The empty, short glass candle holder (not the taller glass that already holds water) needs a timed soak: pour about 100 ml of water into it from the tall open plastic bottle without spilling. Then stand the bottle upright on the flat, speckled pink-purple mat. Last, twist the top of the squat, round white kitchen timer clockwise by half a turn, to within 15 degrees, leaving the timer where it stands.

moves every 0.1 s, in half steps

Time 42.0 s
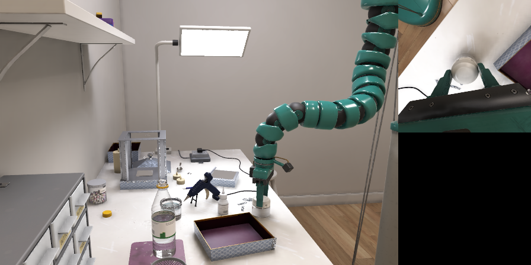C513 R556621508499600500454500411061e611546507

R506514502501560498500
R506516500501560498500
R506516500501558498500
R506516500501550498500
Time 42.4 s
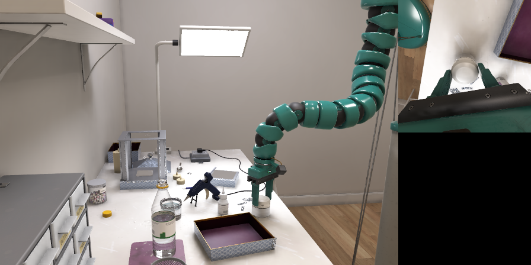C513 R556621508499600501422500437061e610546507

R507516501500540497500
R507516501498526499500
hold
hold
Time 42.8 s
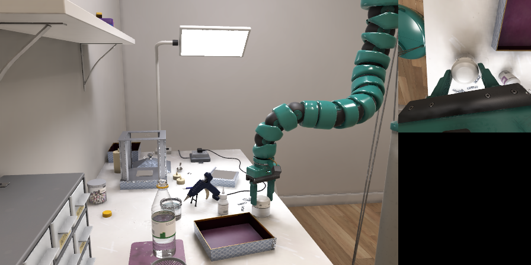C513 R556621508500600500414500449061e610546507

R504500501
R507502501501500498520
hold
hold
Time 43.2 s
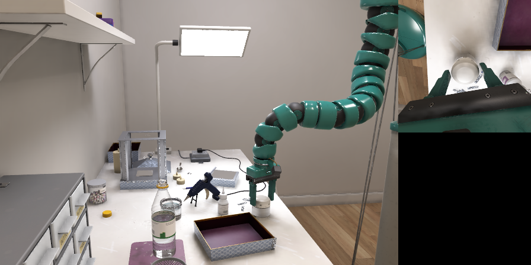C513 R556622509500600501414500450079e611546507

hold
R503498500500500500529
R503488500
R501474498499500502500
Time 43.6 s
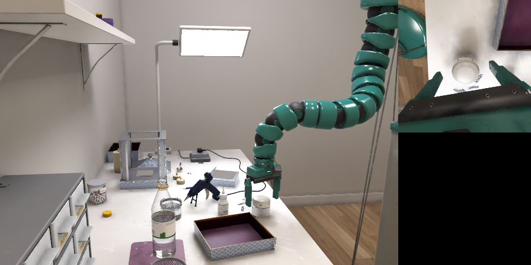C513 R556621509500600501414500450110e611545507

R498452499498500509500
R496436499495500514500e526484483
R490426494491500522500
R483426493490500529500e539486483
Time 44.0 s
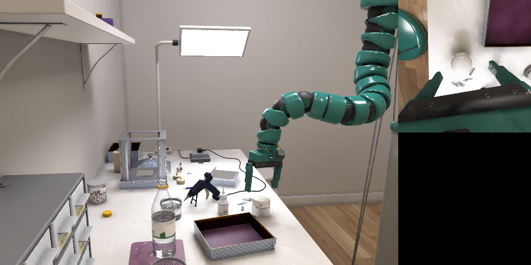C513 R554607507488599495414487450110e616541503

R483438495492500527500e534496492
R486452495493500520500e524498497
R491472498495500512500
hold
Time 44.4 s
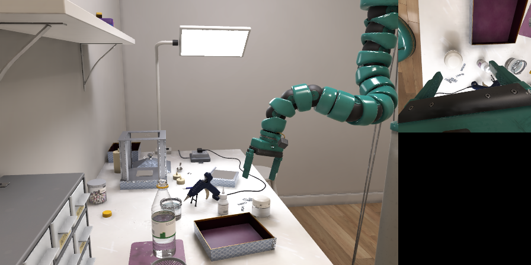C513 R552599507476597491417475451110e621540502

R501498498502500501500
hold
hold
hold
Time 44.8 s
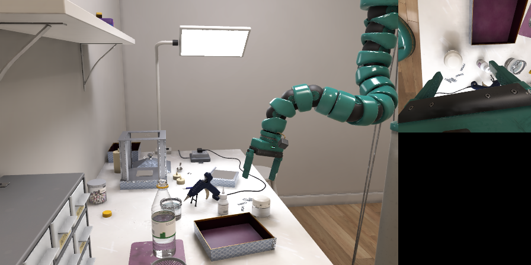C513 R552599507476597492417475451110e622540501

hold
hold
hold
hold
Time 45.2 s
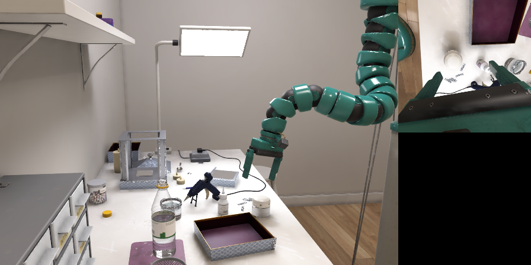C513 R552599507476597492417475451110e622540501

hold
hold
hold
hold
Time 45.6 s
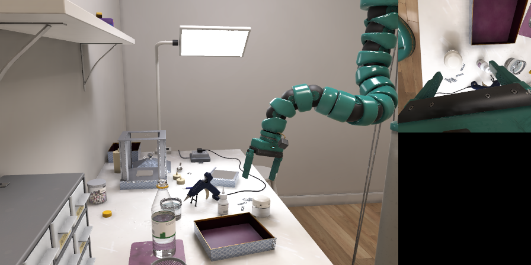C513 R552599507476597492417475451110e622540501

hold
hold
hold
hold
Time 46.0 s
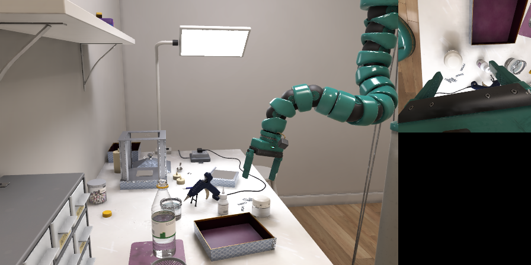C513 R552599507476597492417475451110e622540501

done
